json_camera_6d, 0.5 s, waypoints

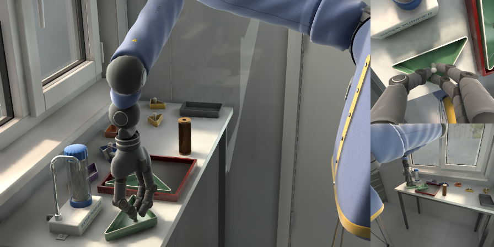R -127 218 1340, 6 92 38, 64 -33 69, 1, tips 0 -12 177, 15 17 178, -15 8 177. Base. Camera 746, -2 -93 -37
{"arm": {"position": [-0.127, 0.218, 1.340], "rotation": [-0.766, -0.202, 0.610, 0.640, -0.328, 0.695], "gripper": 0.001, "thumb": [0.000, -0.012, 0.177], "index": [0.015, 0.017, 0.178], "middle": [-0.015, 0.008, 0.177]}, "base": [0.000, 0.000, 0.000]}

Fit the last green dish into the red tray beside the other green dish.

{"arm": {"position": [-0.132, 0.145, 1.339], "rotation": [-0.761, -0.222, 0.610, 0.647, -0.325, 0.689], "gripper": 0.000, "thumb": [0.000, -0.007, 0.175], "index": [0.015, 0.010, 0.176], "middle": [-0.015, 0.007, 0.177]}, "base": [0.000, 0.000, 0.000]}
